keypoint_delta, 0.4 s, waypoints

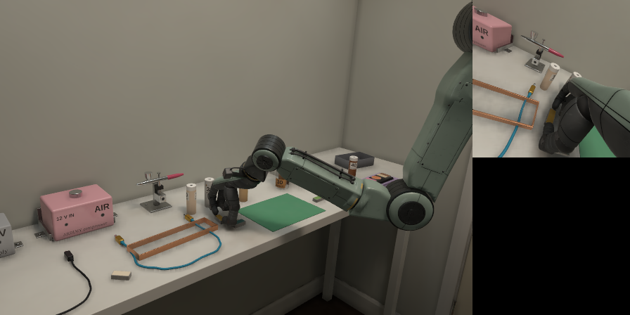R -29 494 980, -16 98 -7, -50 -2 86, 21, tips 22 28 129, 23 85 130, 8 52 89, -13 48 80. Base. Camera 1280, 1 31 95, 100 -3 0

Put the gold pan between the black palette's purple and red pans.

R500500500498500504502500496t500501499i501494500m500500500r500500499 B500500500
